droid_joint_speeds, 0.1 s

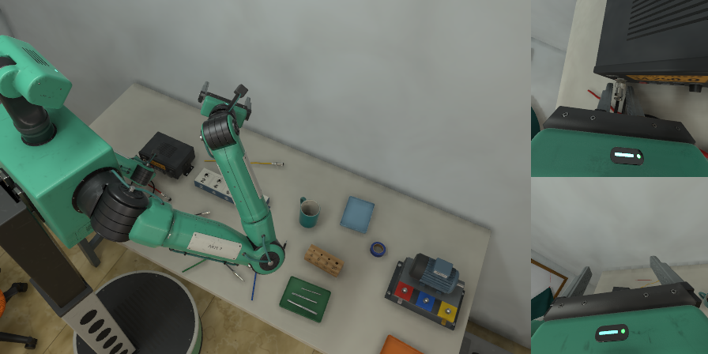R joints 45 38 -4 140 -113 85 41, 496 -182 1518, 71 63 -31, 54 -77 -34, 110. L joints 19 33 -76 91 -11 -98 -107, 416 303 846, 37 68 -63, 19 -72 -66, 25. Torso joints 915. Base. Camera -119 -868 2388, 45 39 -81, 68 -74 2

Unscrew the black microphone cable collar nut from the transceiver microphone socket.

[0.00, 0.00, 0.00, 0.00, 0.00, 0.00, 0.00, 0.00, 0.08, -0.21, -0.16, -0.35, -0.10, -0.36, -0.27, 0.78, 0.000, 0.000, 0.000, 0.00]
